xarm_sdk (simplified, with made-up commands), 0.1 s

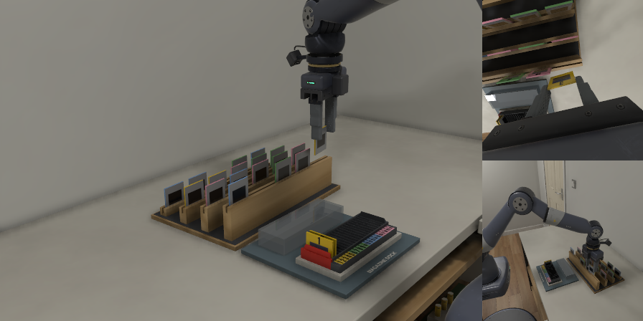R 625 -139 148, 0 -1 -100, 30 -95 1, 49. Base. Camera -107 641 458, 75 -58 -33, -62 -78 -3
arm.set_servo_cartesian([625.5, -138.6, 147.9, 179.4, 0.1, 17.4])
arm.set_gripper_position(382)
base.move(0.0, 0.0, 0.0)

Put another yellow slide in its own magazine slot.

arm.set_servo_cartesian([601.9, -115.5, 155.5, 180.0, 0.3, 26.8])
arm.set_gripper_position(359)
